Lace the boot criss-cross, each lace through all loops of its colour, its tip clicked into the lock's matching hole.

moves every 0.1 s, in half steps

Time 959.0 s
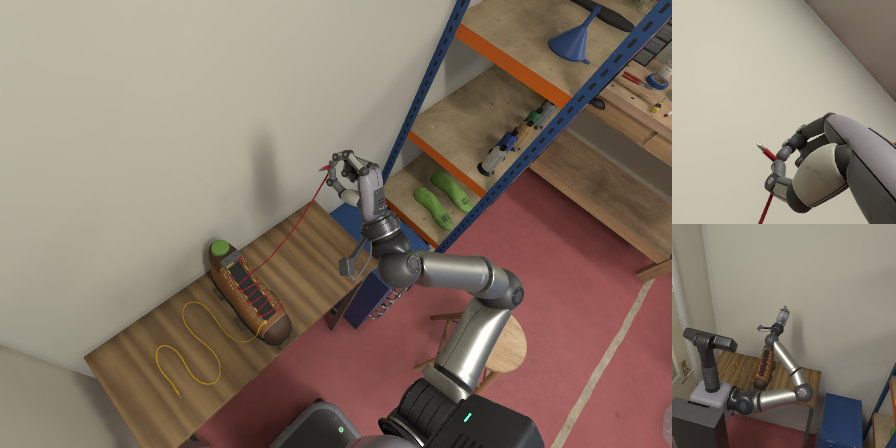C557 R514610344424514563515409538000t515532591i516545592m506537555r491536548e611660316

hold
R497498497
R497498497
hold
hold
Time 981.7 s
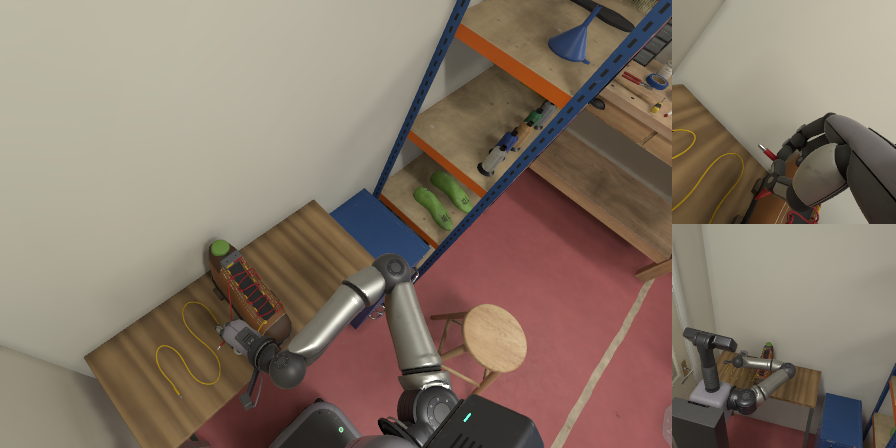C557 R471710297461590519433458561000t515533591i516546592m505538554r492535549e559677328

R493308502526526565500e487442488
R500308506524522558500e495440488
R506310510523518554500
R511310513522516547500
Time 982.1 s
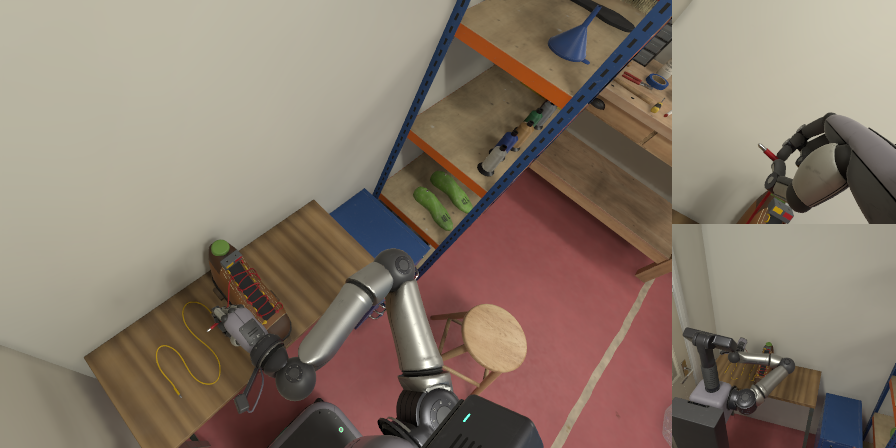C557 R470680299439571535457433561000t515533591i516546592m505538554r492535549e558668327

R515310514521514545500e518436486
R516310517522514543500e519440484
R517310515522514543500e517444484
R516314517522514543500e515444481
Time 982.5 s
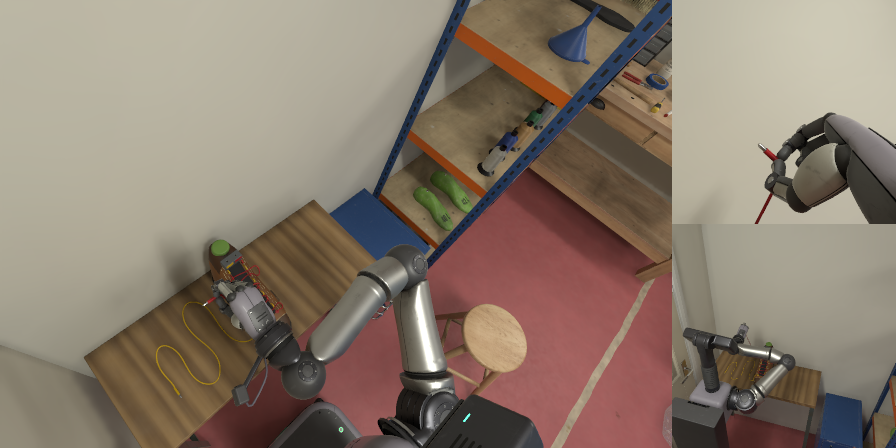C557 R472651302428551547478419555000t515533591i516546592m505538554r492535549e560659324

R517320515520512541500e511448480
R513340512517510536500e509456482
R510374509515508529500
R507414506511506520500
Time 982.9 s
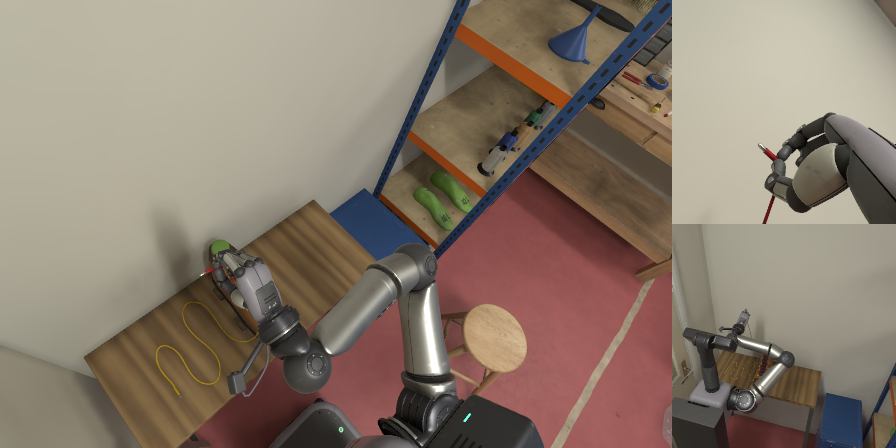C557 R474627305423533555497412548000t515533591i516546592m505538554r492535549e562651322

R503452503
hold
R501492498501500502500
hold
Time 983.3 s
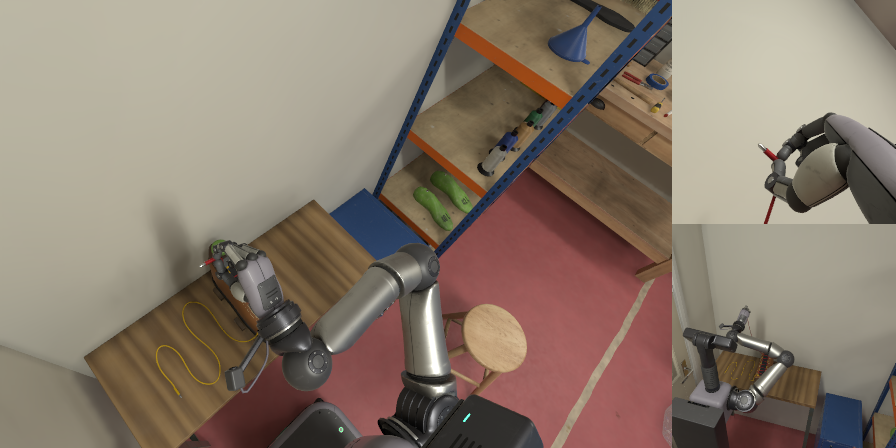C557 R475622305423529556500411546000t515533591i516546592m505538554r492535549e562650321

R499498498
hold
hold
hold
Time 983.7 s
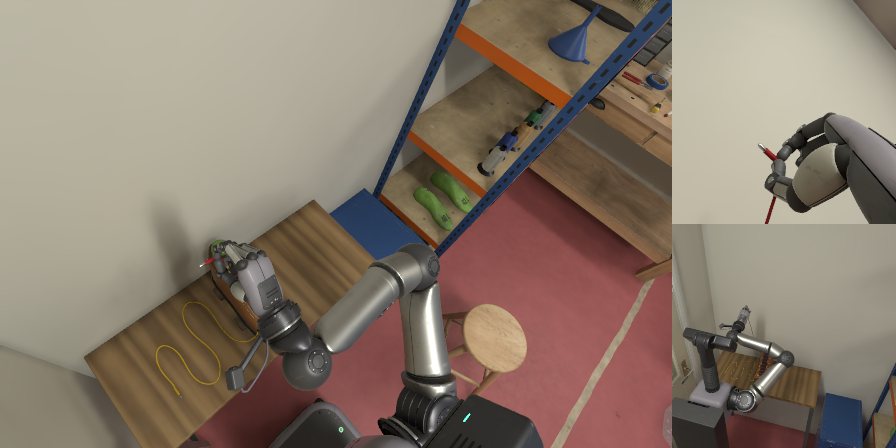C557 R475622306422529556500411546000t515533591i516546592m505538554r492535549e562650321

hold
hold
hold
hold
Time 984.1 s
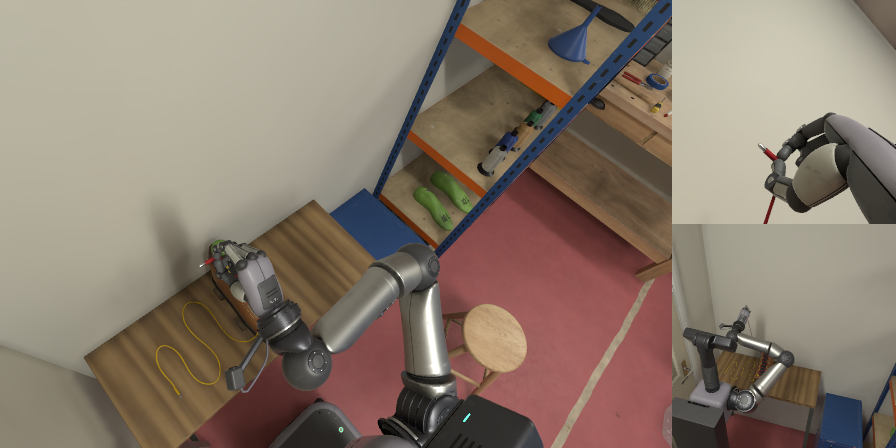C557 R475622306422529556500411546000t515533591i516546592m505538554r492535549e562650321

hold
hold
hold
hold
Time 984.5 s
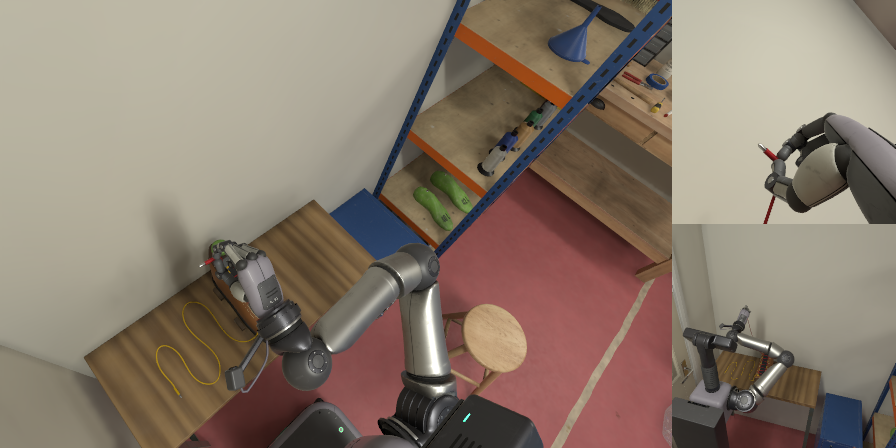C557 R475622306422529556500411546000t515533591i516546592m505538554r492535549e562650321

hold
hold
hold
hold
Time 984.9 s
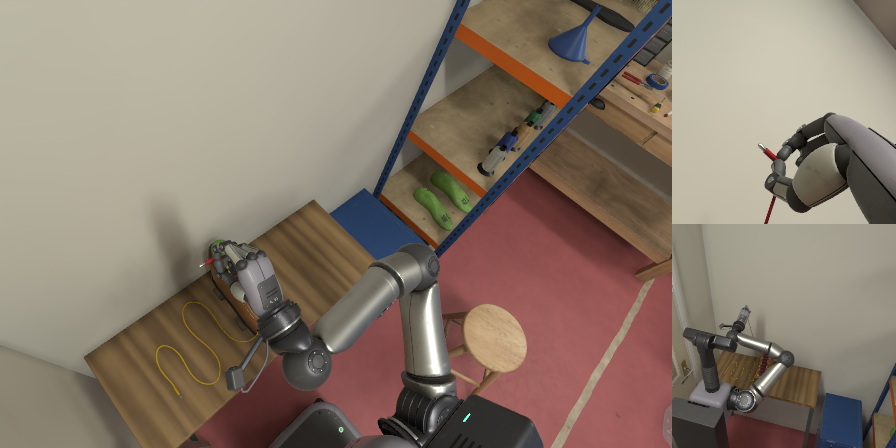C557 R475622306422529556500411546000t515533591i516546592m505538554r492535549e562650321

hold
hold
hold
hold
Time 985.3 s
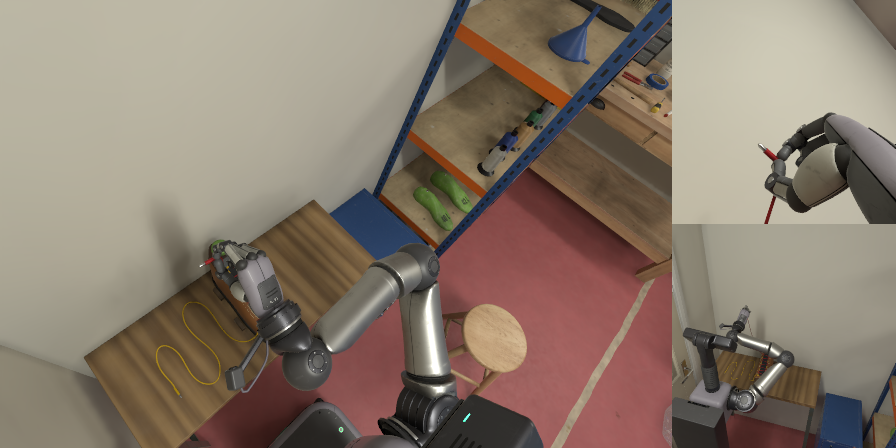C557 R475622306422529556500411546000t515533591i516546592m505538554r492535549e562650321

hold
hold
hold
hold
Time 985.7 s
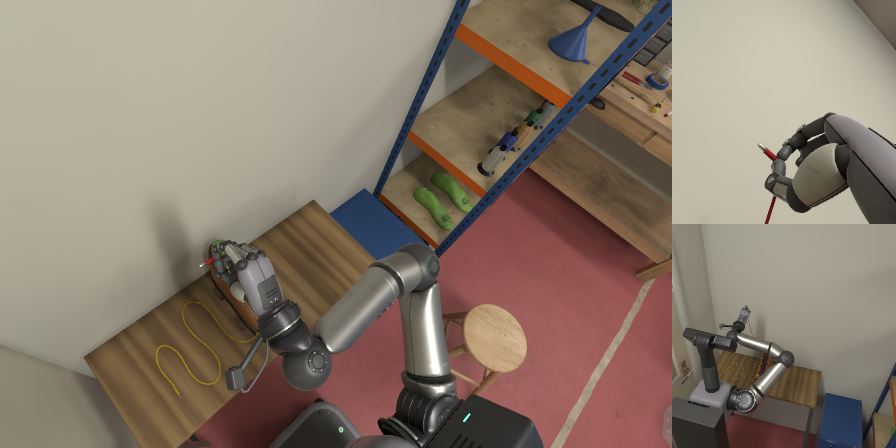C557 R475622306422529556500411546000t515533591i516546592m505538554r492535549e562650321

hold
hold
hold
hold
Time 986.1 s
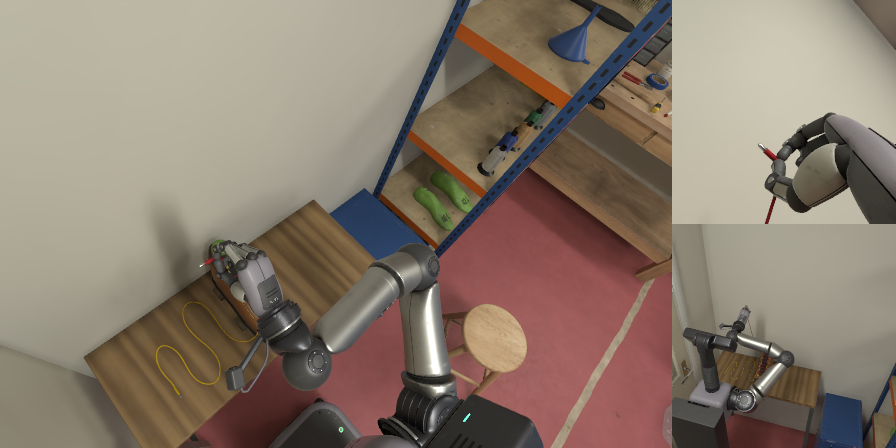C557 R475622306422529556500411546000t515533591i516546592m505538554r492535549e562650321

hold
hold
hold
hold
R499502496
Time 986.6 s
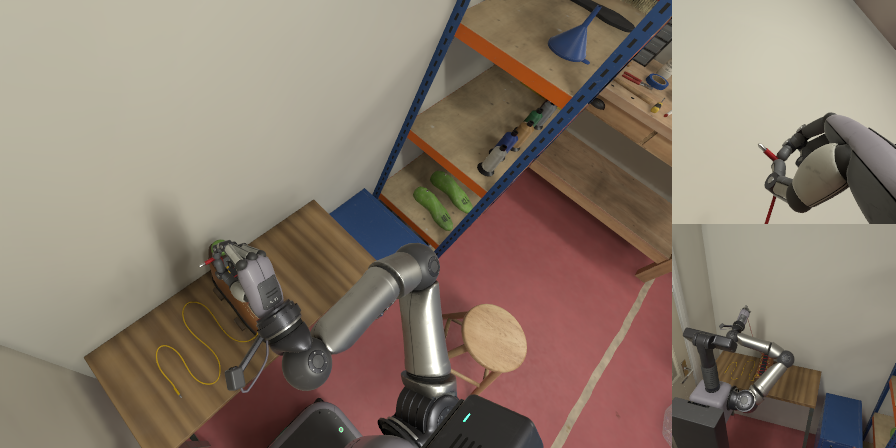C557 R475622306422529556500411546000t515533591i516546592m505538554r492535549e562650321

R494516490496498491500
R487538480493496480500
R474572464488494461500
R464604449484490444500e459502491
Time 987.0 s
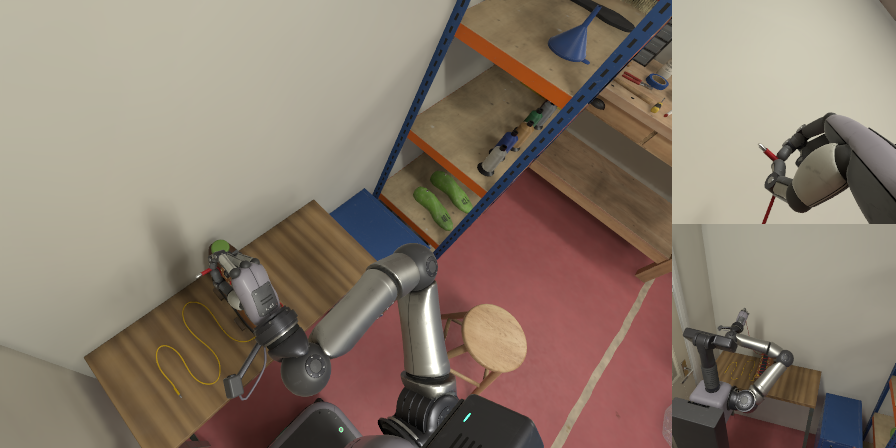C557 R473629303425540553489414550000t515533591i516546592m505538554r492535549e561650320

R456630439479488430500e443506487
R450648433476488421500e430510483
R446658440465496420500e417504469
R441662451457510422500e415486452
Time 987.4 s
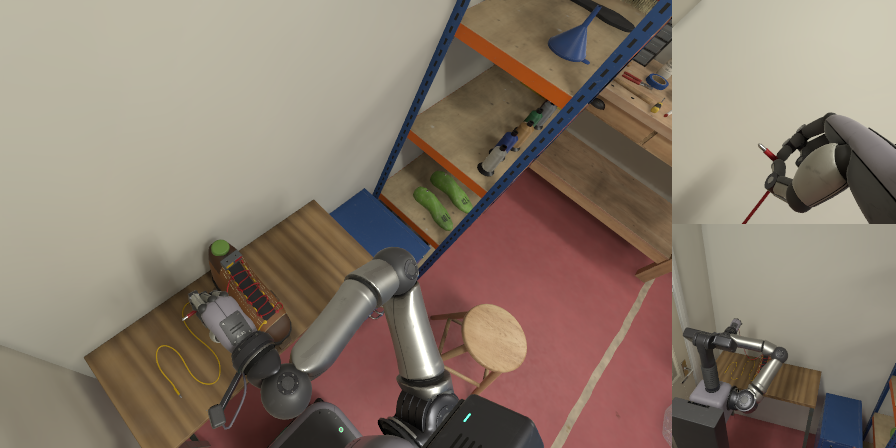C557 R466652293445573542456433559000t515533591i516546592m505538554r492535549e551650318

R441654480445538434500e416466434
R444640508440564447500e420456419
R453620537438588461500e424458413
R458602555439602473500e427468410
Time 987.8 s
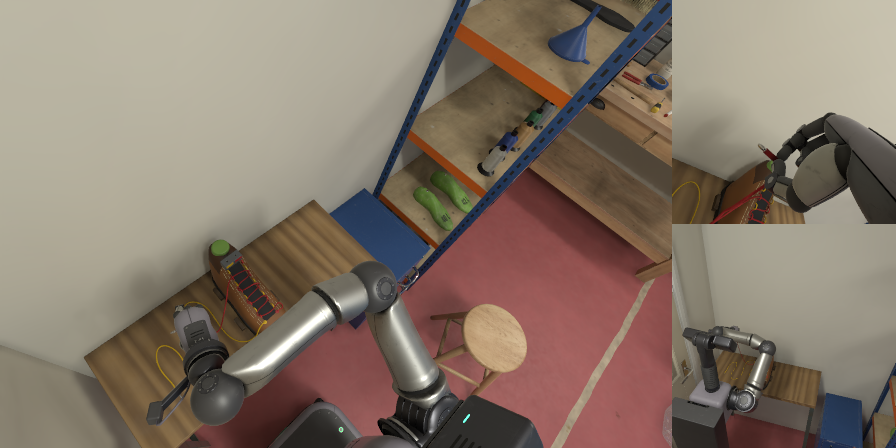C557 R458675294481595526465469588000t515533591i516546592m505538554r492535549e539645307

R468586566440610486500e431482417
R476572568441614497500e435500427
R485560564444614510500e443516450
R493550558447614519500e456528472
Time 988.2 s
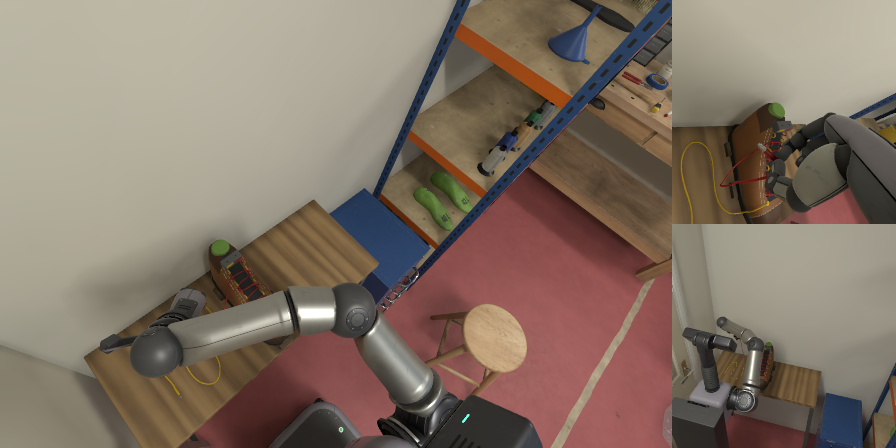C557 R455687303492600502522499598000t515533591i516546592m505538554r492535549e528644295

R504542553451614528500e477532502
R512536547455614536500
R520532543458614541500
R523528537461614543500
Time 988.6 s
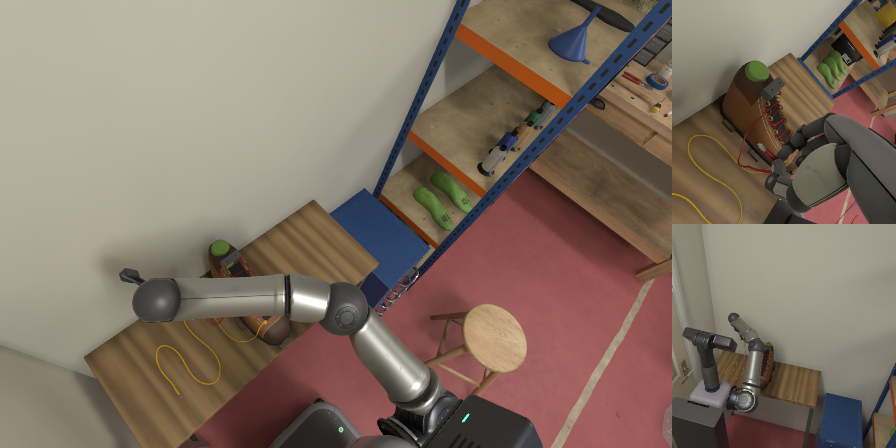C557 R455693310471595489570529566000t515533591i516546592m505538554r492535549e526649297

R526526536463614546500
R526526534463614546500
R528526534462612550500
R529526537462608556500
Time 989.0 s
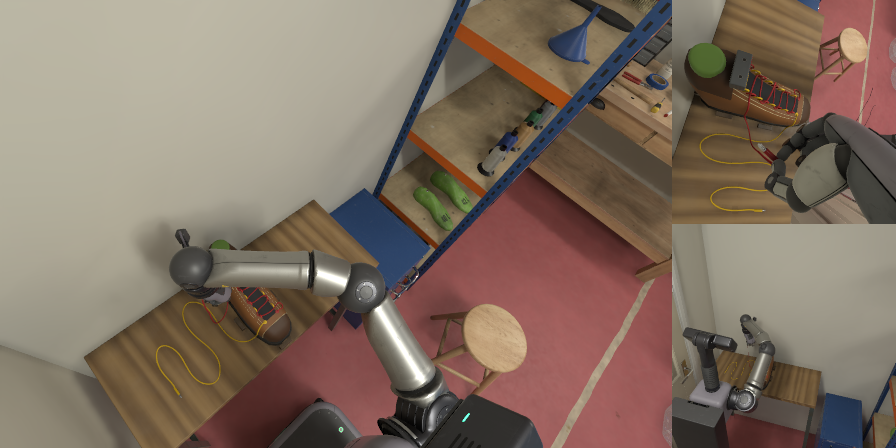C557 R458697316443582497582557510000t515533591i516546592m505538554r492535549e535651308

R536528545463600569500
R542526553468590582500
R548524559475578595500
R550524561481566603500
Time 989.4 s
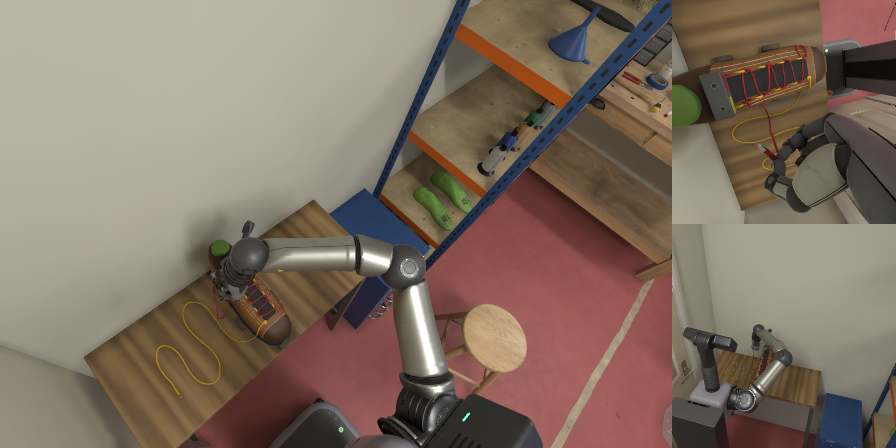C557 R463700326417553520545583467000t515533591i516546592m505538554r492535549e557654321

R545530558487552596500
R535542549489540580500
R521554539492524552500
R507560529
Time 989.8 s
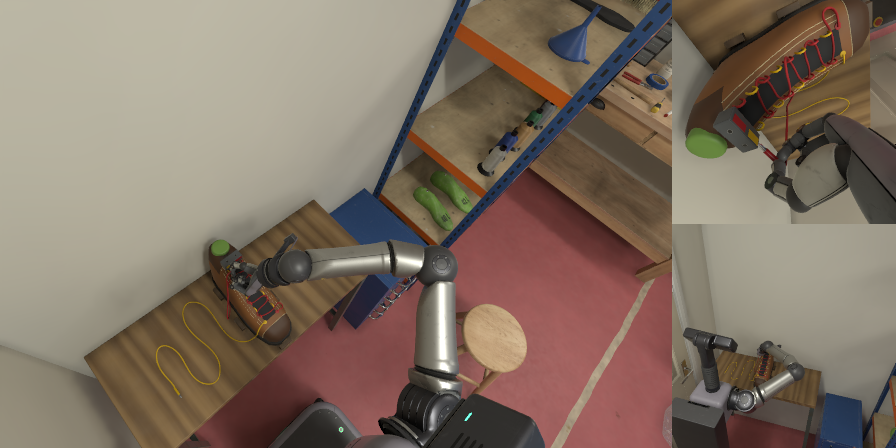C557 R468706335409519537502591458000t515533591i516546592m505538554r492535549e578661327

R500560525499504512500
R499556520
R498540514
hold
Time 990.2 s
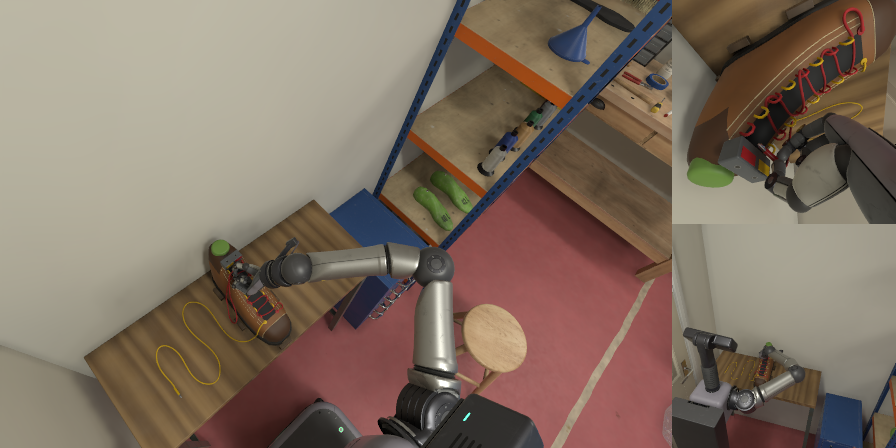C557 R468713338409516538498590457000t515533591i516546592m505538554r492535549e578665328

hold
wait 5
R499496498
hold
hold
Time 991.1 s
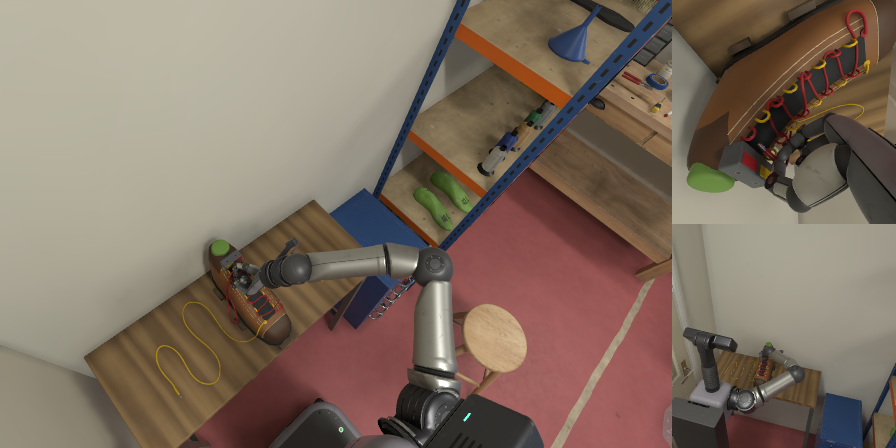C557 R468714339409516538498590457000t515533591i516546592m505538554r492535549e578666328

hold
hold
R501502502498502501500
R502506509497506503500
R504508516496512507500
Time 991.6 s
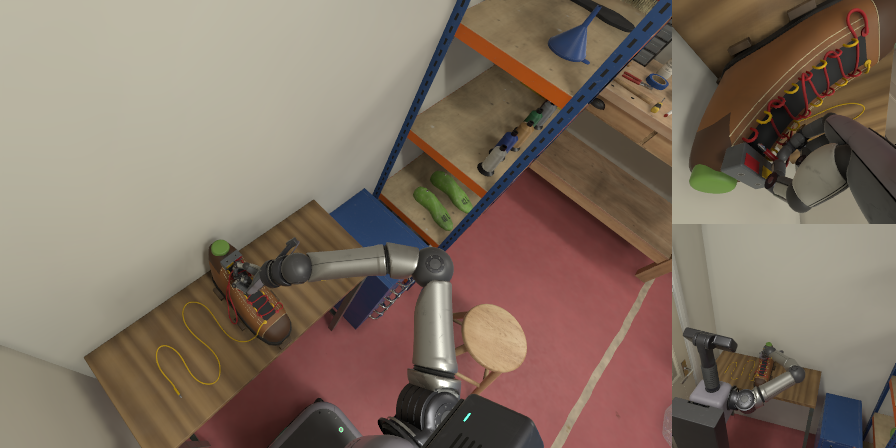C557 R468714340409516539497590457000t515533591i516546592m505538554r492535549e578666328

R504510518497518510500
R507510519500516508500
R509508519503512505500
R511508520504504501500
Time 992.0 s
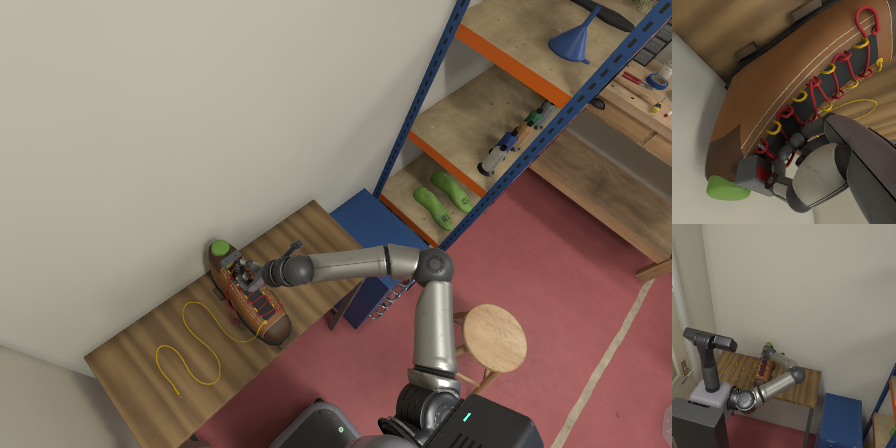C557 R469716343412512546490590457000t515533591i516546592m505538554r492535549e579667328

R512508518504498499500
R509504513
hold
hold
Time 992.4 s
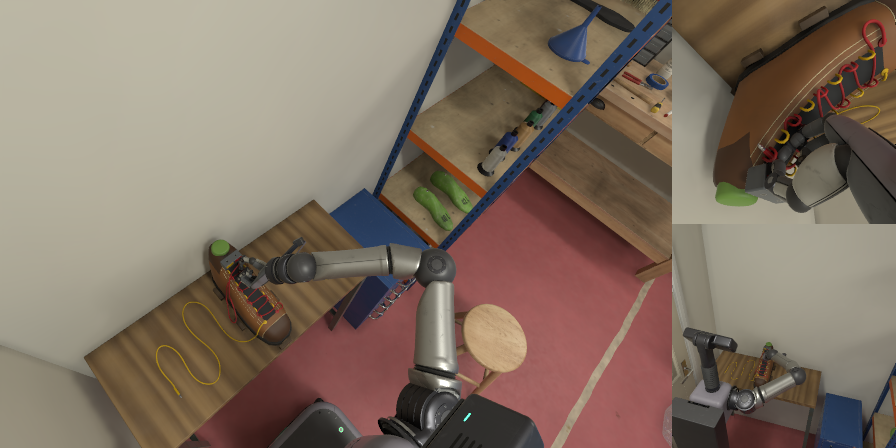C557 R471717345411512545491590458000t515533591i516546592m505538554r492535549e580667328

hold
hold
hold
hold
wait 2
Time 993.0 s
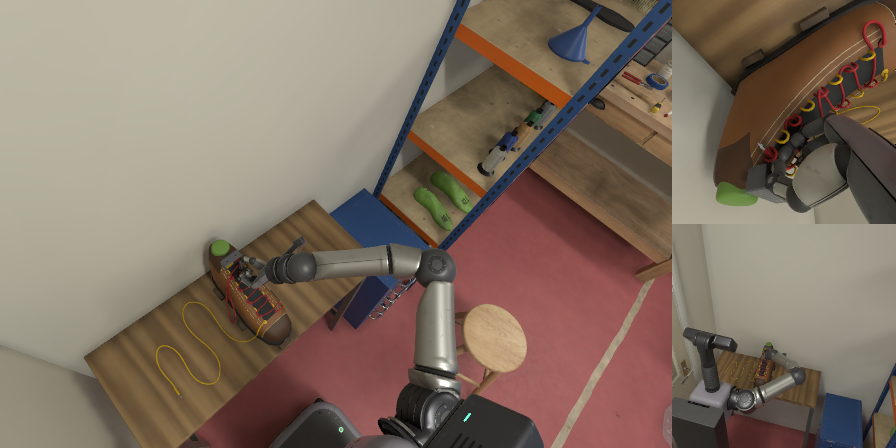C557 R471717345411512545491590458000t515533591i516546592m505538554r492535549e580667328

hold
R499500498506506493500
R499500498509512488500
R499500498515516483500
R498498499515516483500
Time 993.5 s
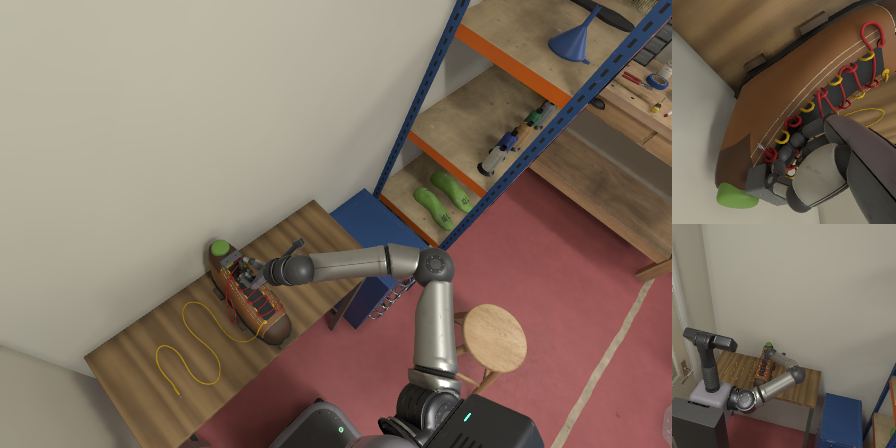C557 R471717345414514549493592462000t515532591i516546592m505538554r492535549e579666328

R498498499512512487500
R498498499508508492500
hold
hold
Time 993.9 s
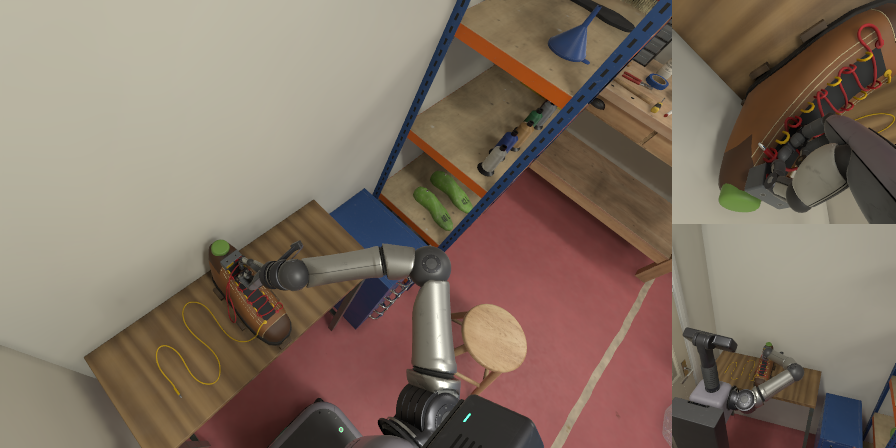C557 R471717345418516554497594467000t515532591i516546592m505538554r492535549e576664328

hold
hold
R501498498r500501499
Rt500502498i500498498m500499502r500500501
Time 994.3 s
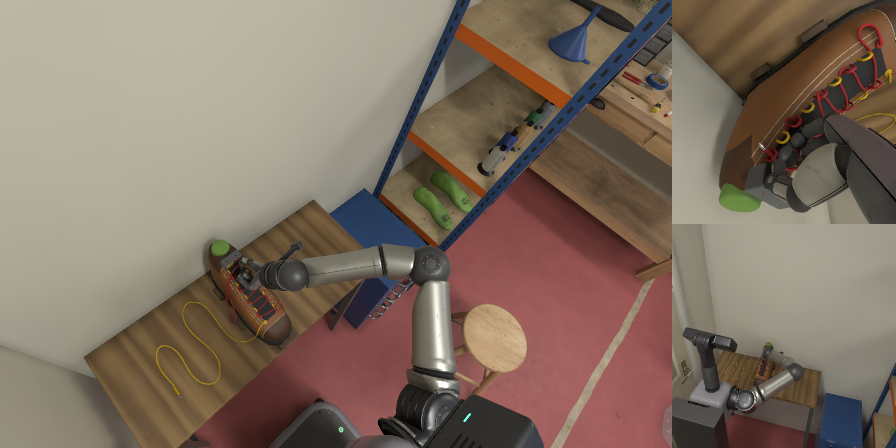C557 R471717345418516555497594467000t515533591i516546592m505538554r492535549e576664328

Rt500498499i500502499m500499504r500499504
R501498496t499495500i499505500
R501498496t500494500i499506500r500499505
Ri499506501m500500502r500499504
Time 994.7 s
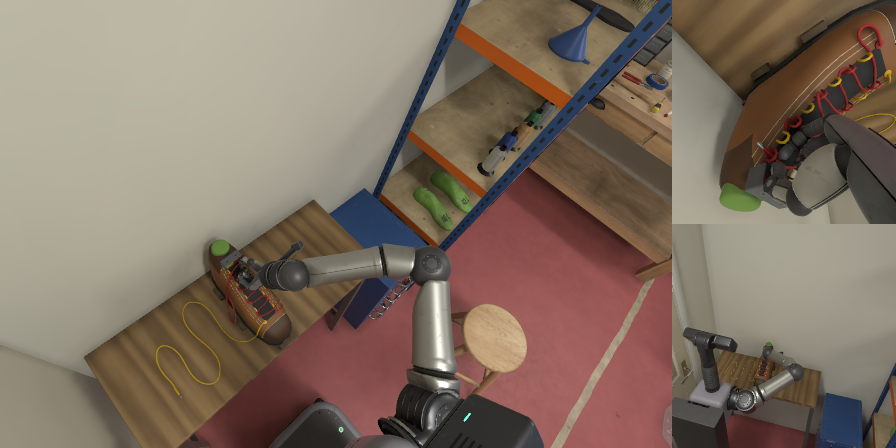C557 R471717345418516555497594467002t514529590i515550591m505537558r492534553e576664328

Rt500498500m500500502
R499498496r500500501
R504496493m500500502
R509494490m500500502
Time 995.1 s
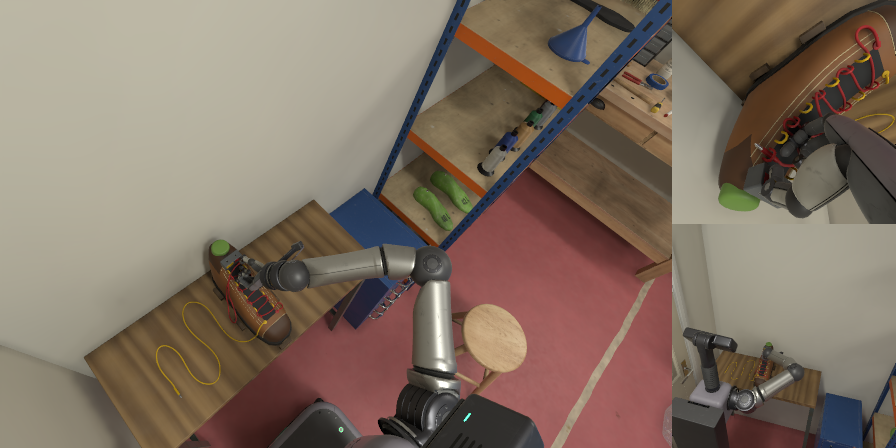C557 R471717345418516555497594467006t514527590i515553592m505536561r492534555e576664328

R514492487
R516490486i500499500m500500501
Rm500500501
hold
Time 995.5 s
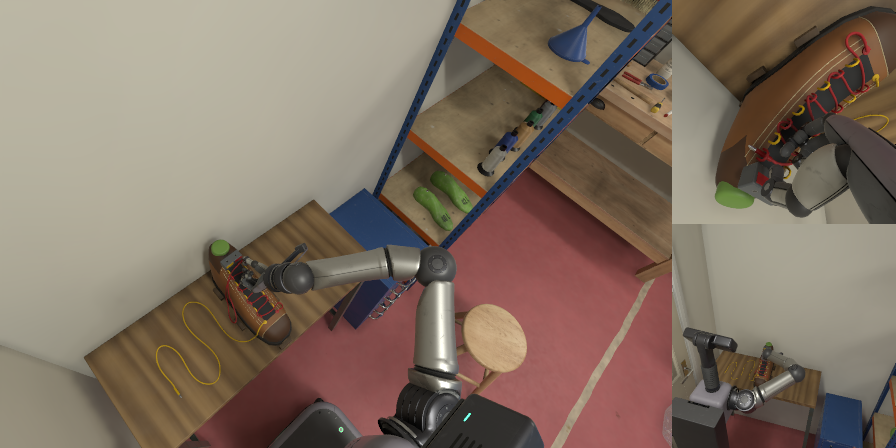C557 R474716343418516555497594467005t514527590i515553592m505536562r492534555e579664328

hold
R501498496
Ri500499500
hold
R501498498498498499500
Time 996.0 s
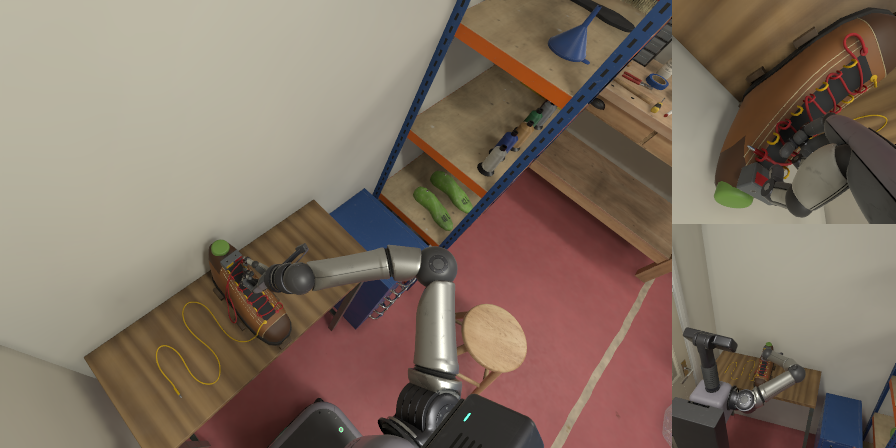C557 R474715343418516555497594467005t514527590i515552592m505536562r492534555e579664328

R501500502495492495500
R504502509490482489500
R507502519482468481500
R510502525476456475500
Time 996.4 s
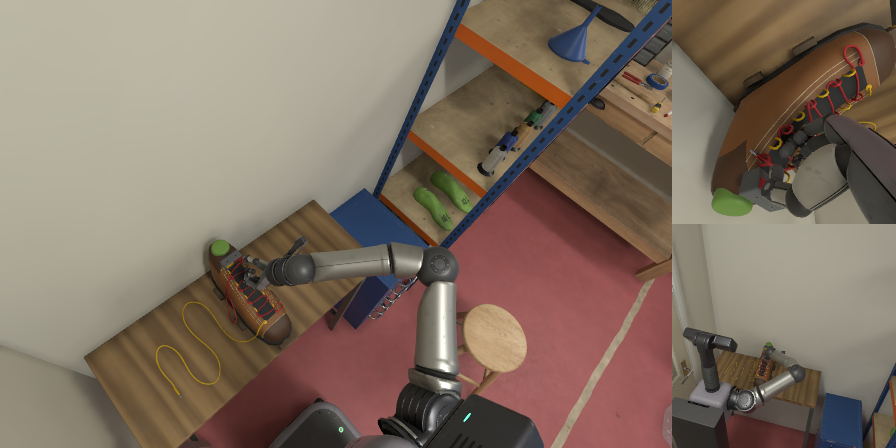C557 R475716345414525546507592462005t515527590i515552592m505536562r492534555e580663327

R511500530470446471500
R509502529467440470500
R498502522471448476500
R489504511477460484500
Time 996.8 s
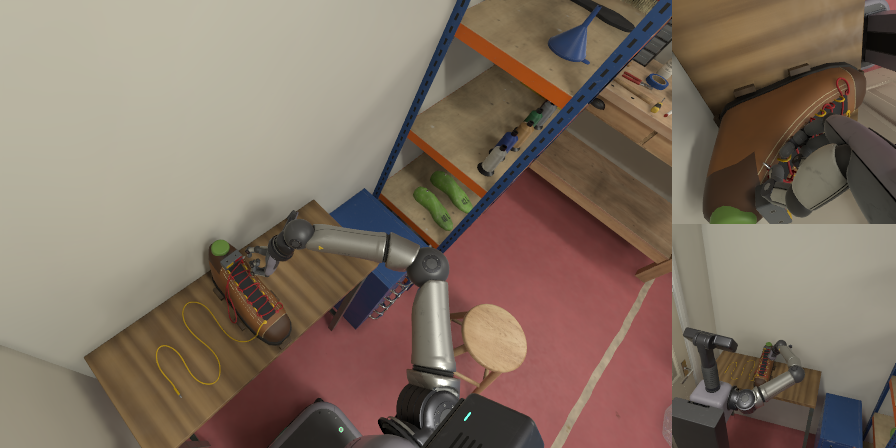C557 R476718349411543516532583454005t515527590i515552592m505536562r492534555e577668329

R481506503
R477510500495488497500
hold
hold
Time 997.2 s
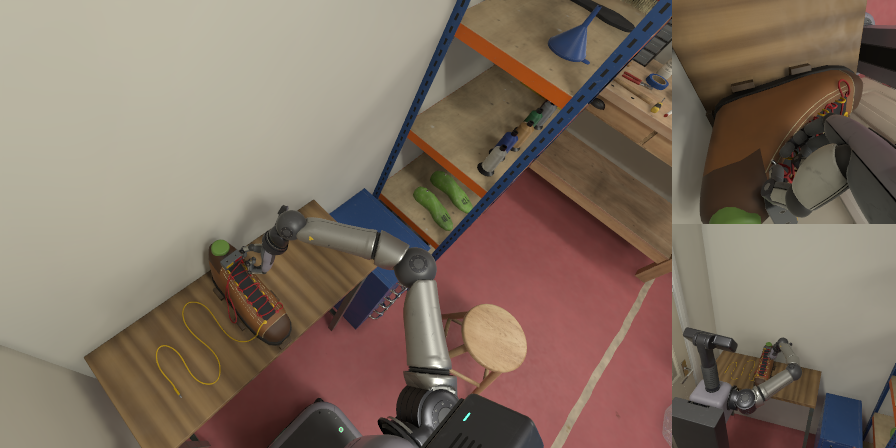C557 R473719349411546508537580453005t515527590i515552592m505536562r492534555e570670329

R494500498
hold
hold
hold
Rt500502500i500497500
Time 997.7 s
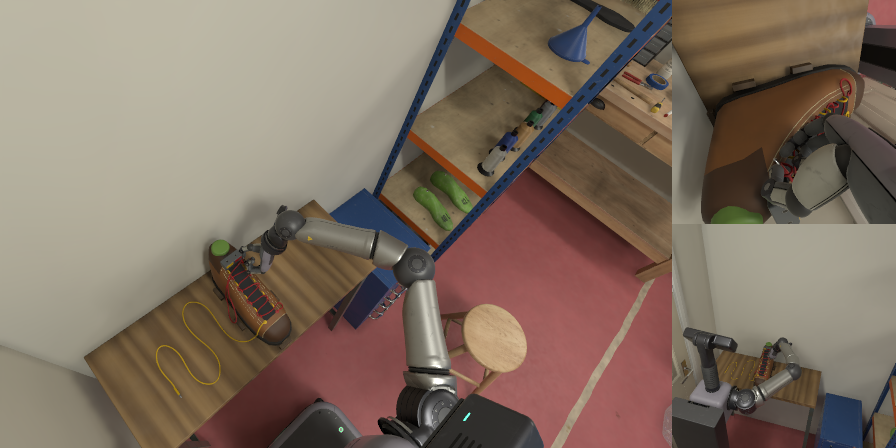C557 R472720349411546508537580453005t515527590i515552592m505536562r492534555e570670329

Rt500504500i501495500
Ri501495500
Rt500503500i501494499
Rt500503500i500495499
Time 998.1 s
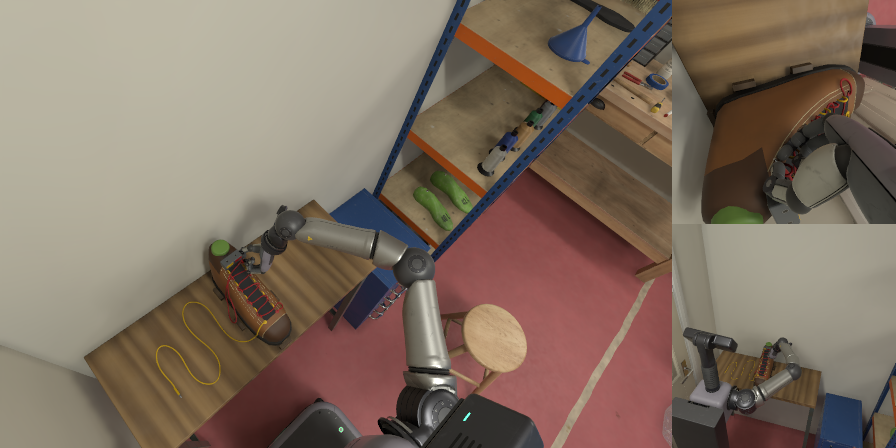C557 R472720349411546508537580453000t515530590i516546592m505536562r492534555e570670329

Rt500503500i500496499
Rt500499500i500499500
Rt501502498i501497498m500500499r500500499
Rt501503497m500500497r500500497
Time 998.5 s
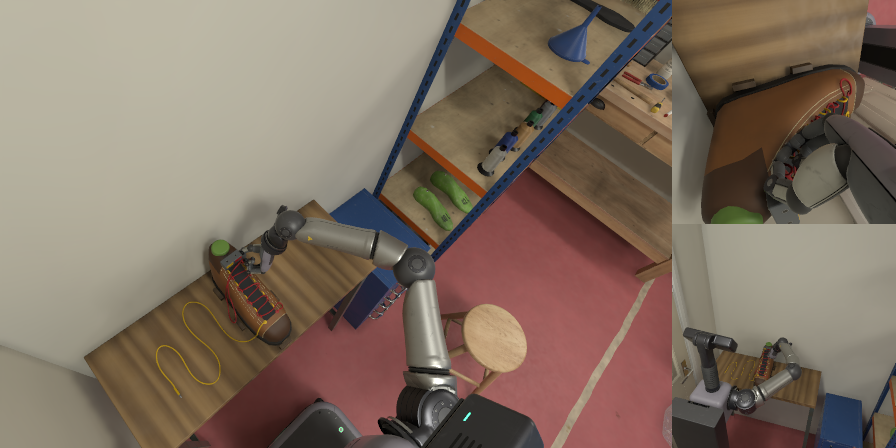C557 R472719349411546508537580453000t514531591i516544592m505536562r492534555e570670329

Rt501504498i501496498
Rt500504498m500500497
Rm500500497r500500498
Rr500500498
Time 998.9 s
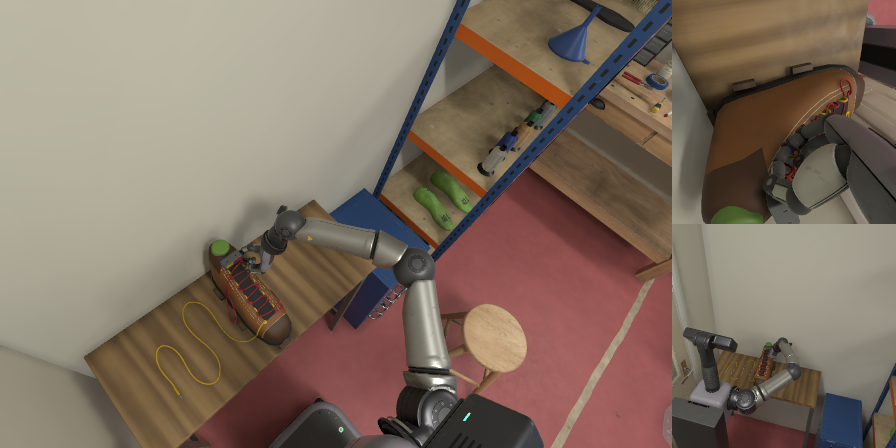C557 R472719349411546508537580453000t515531590i516544592m505537558r492534552e570670329

Rm500500497r500500498
hold
Rm500500498r500501498
R502500501505504495500
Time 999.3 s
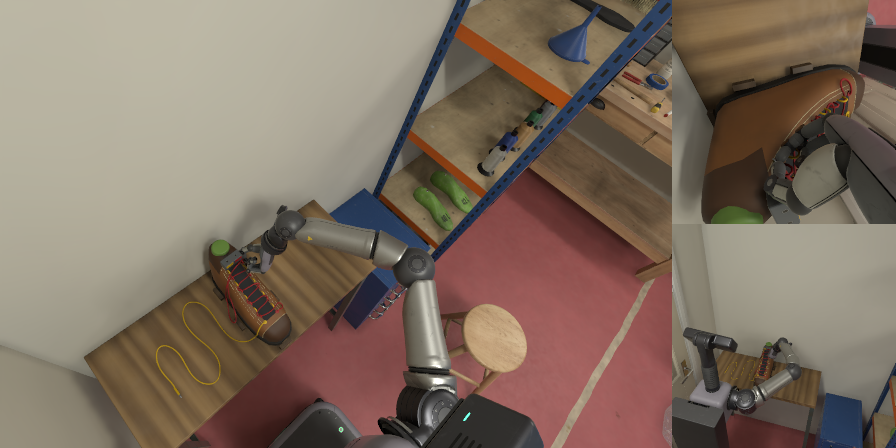C557 R472720349411546508537580453000t514531590i516544592m505537555r492534549e570670329

R502500507511512489500
R505502512520520479500
R506504518526528472500
R510506525526526474500
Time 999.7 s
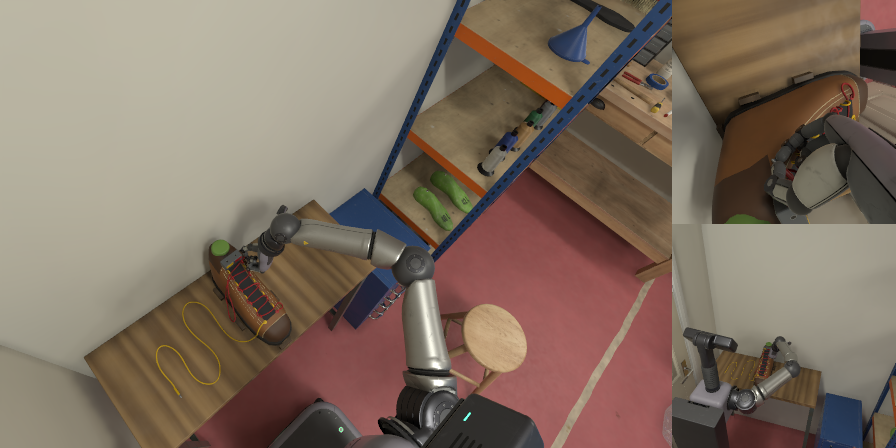C557 R473720352418553521541580457000t514531590i516544592m505537555r492535549e568666328

R512506532520520480500
R513506535511512489500
R512504534
R508502523
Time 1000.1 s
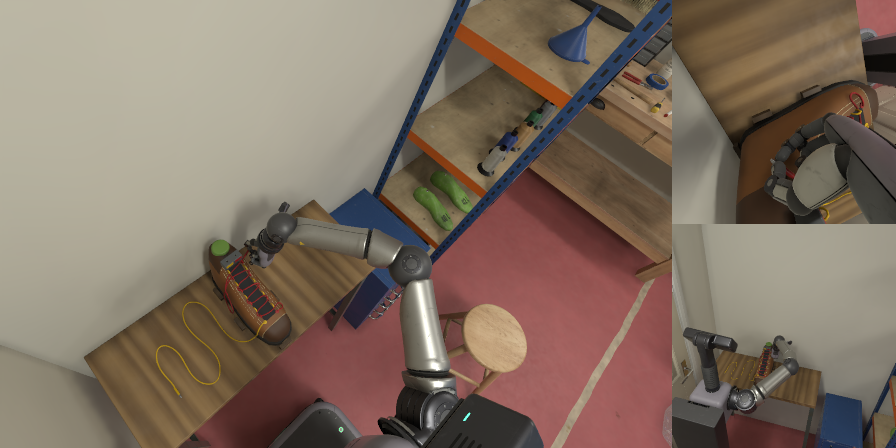C557 R475722358423557530544580459000t514531590i516544592m505537555r492535549e565664327

hold
hold
hold
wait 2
R516508500493500494500
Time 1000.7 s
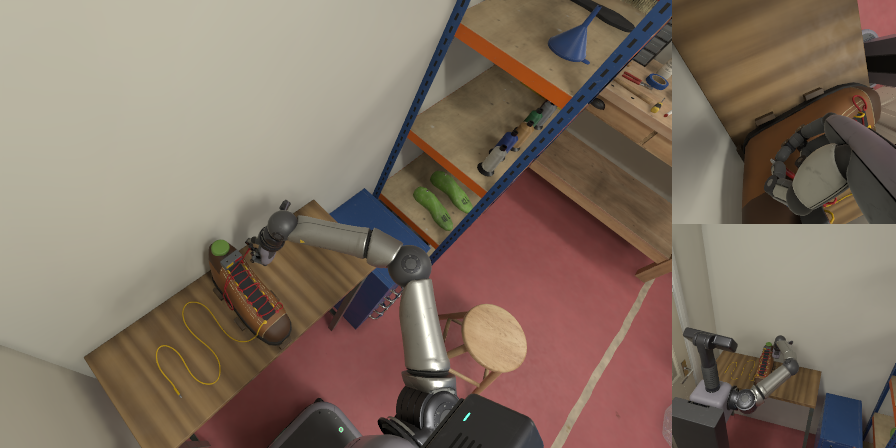C557 R476722359424557530544580459000t514531590i516544592m505537555r492535549e565664327

R538518506485500486500
R571536515474500474500
R601552523462500463500
R623566527455500453500
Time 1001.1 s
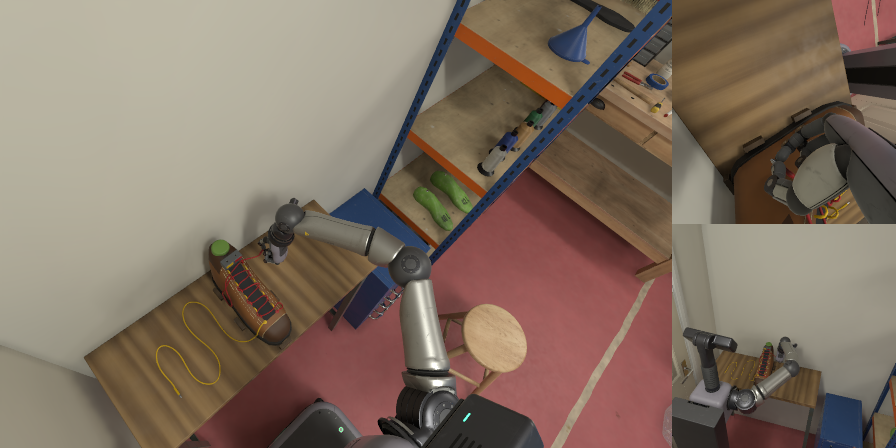C557 R487728361432570522554567449000t514531590i516544592m505537555r492535549e566667328

R635572530448500449500
R639574531446500446500t502504499i500495497m500501499r500501499
R635572530448500447500
R606556522459500458500
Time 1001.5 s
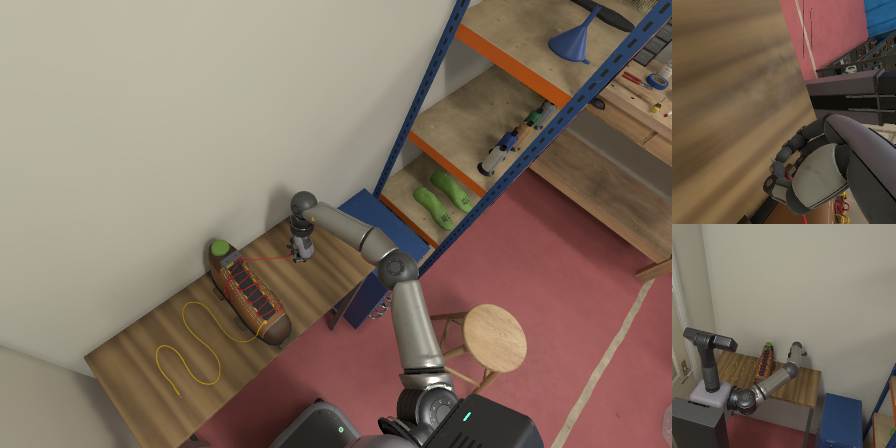C557 R508740366455589499568534435000t515530591i516544592m505537554r492536548e562675329

R571538513470500471500
R544522506482500483500
R531516502489500487500
R526514503490500489500
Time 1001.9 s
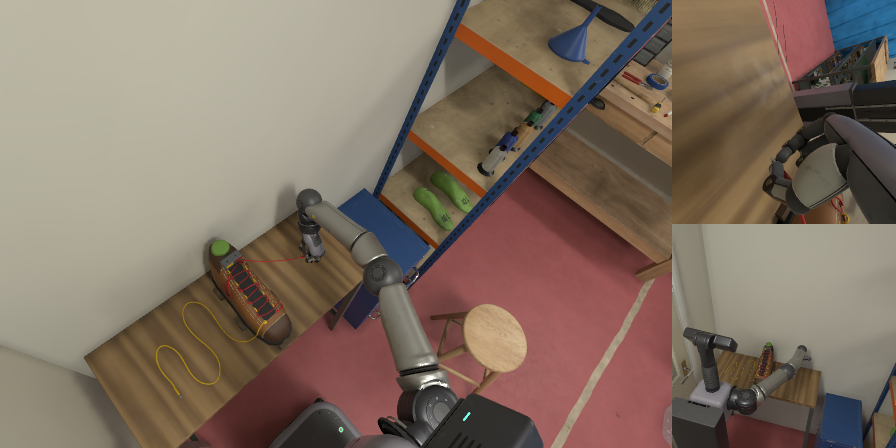C557 R516745367464593489571520432000t515530591i516543591m505537554r492536548e556682328

R524512502492500490500
R527516501490500489500
R538524498487504486500
R532518498i501497498e442572468
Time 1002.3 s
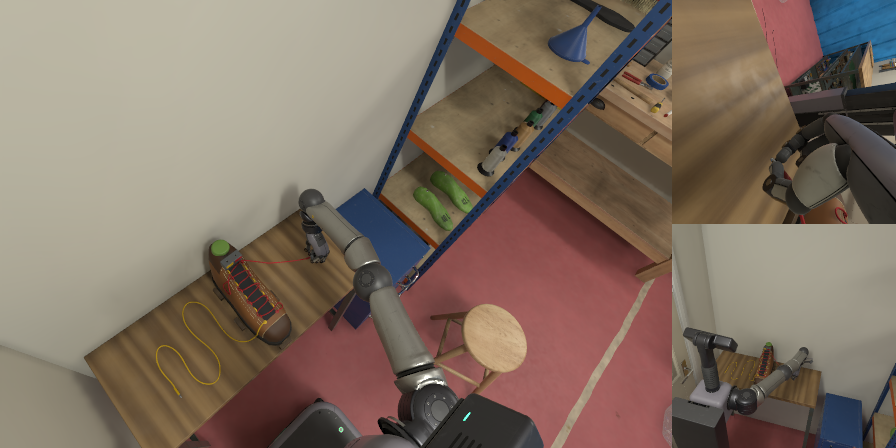C557 R521748368470594484571511431000t515530591i516543591m505537554r492536548e551687326

R517506498495500495500e448566471
R501496496e464548480
Re484524490
R495492497502496501500
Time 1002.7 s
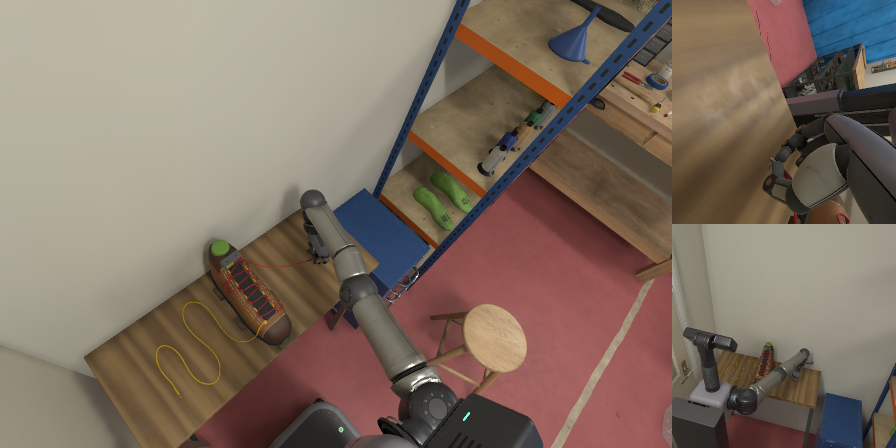C557 R522748367471594483572509431000t515530591i517544591m505537554r492536548e545696322

Re499500498
hold
Rt500505497
hold
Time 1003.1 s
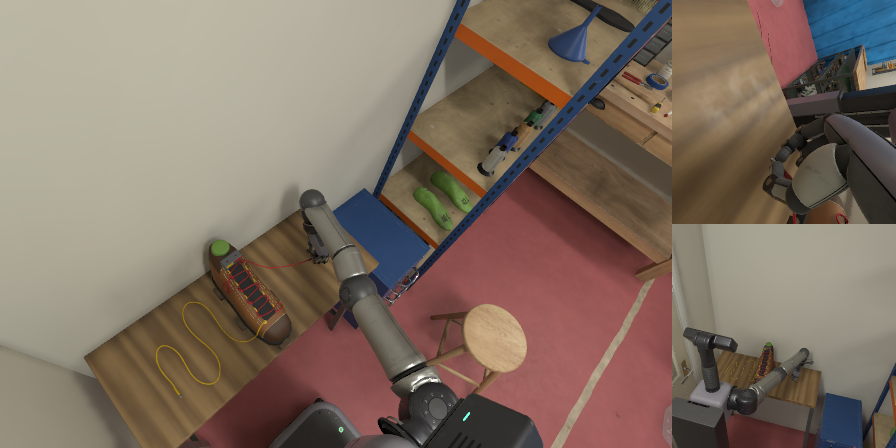C557 R522748367471594483572509431000t515530591i517544591m505537554r492536548e544696322

hold
hold
hold
hold
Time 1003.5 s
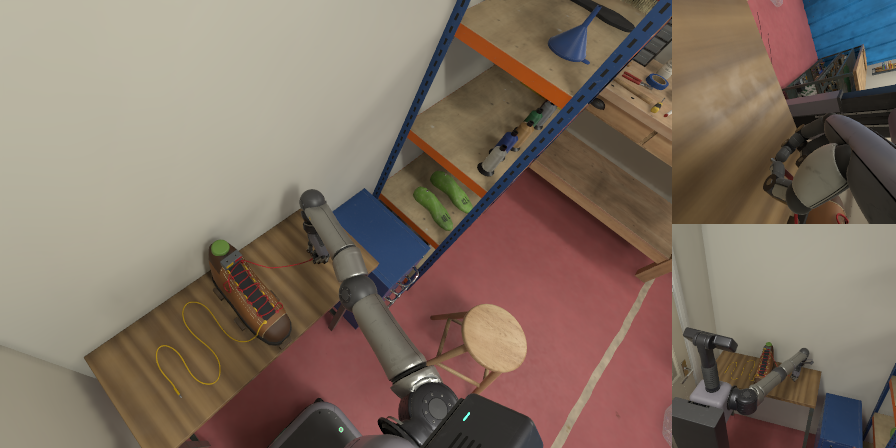C557 R522748367472594483572509431000t515530591i516544591m505537554r492536548e544696322

hold
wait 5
R495504495503500495500e526452517
R490508485506500491500e542430528
R482512474509500488500e544430528
